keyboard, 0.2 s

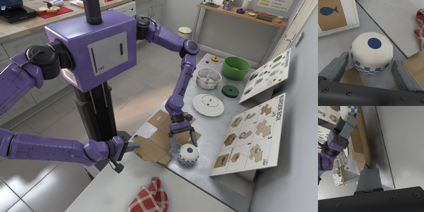R -51 685 419, 71 51 48, -33 85 -41, 1. L 180 710 437, 28 57 -77, -94 0 -35, 94. Base. Camera 747, 6 71 70, 100 -8 0

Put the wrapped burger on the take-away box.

R> x1 L> d2 f5 s3
